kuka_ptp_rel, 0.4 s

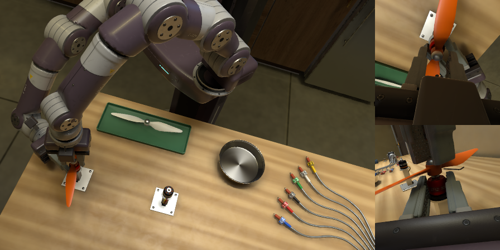R joints -16 102 -12 54 -81 -93 -145, 499 167 935, -18 97 13, 98 19 -1, 28. L joints -3 36 12 92 0 40 58, 499 168 981, 1 0 -100, 83 -56 1, 32. Torso joints 757. Base. Camera 601 551 1795, -44 -32 -84, -79 59 18

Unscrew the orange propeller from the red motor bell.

R: GRIP(0.0)
L: PTP_REL {A1 -0.13, A2 -0.71, A3 0.57, A4 -0.03, A5 -0.41, A6 -0.10, A7 -42.55}
